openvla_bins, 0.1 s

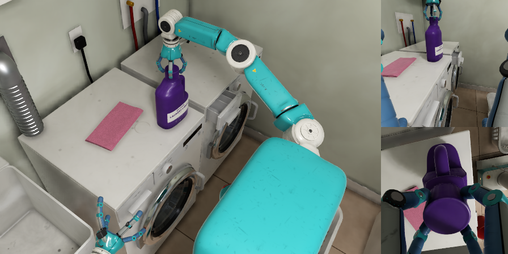R -76 -226 1325, -3 66 75, -3 75 -66, 55, tips 0 -33 123, 36 0 123, 0 36 123, -32 0 123. L -205 266 1027, 34 -72 60, 68 -25 -69, 126, tips 0 89 113, 89 0 112, 0 -89 112, -90 0 112. Camera 1983, 4 -65 -76

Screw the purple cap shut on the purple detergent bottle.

128 128 128 128 128 128 126 128 125 128 131 128 128 128 131 128 125 128 128 128 128 128 128 128 128 255 128 128 128 128 128 128 128 128 128 128 128 128
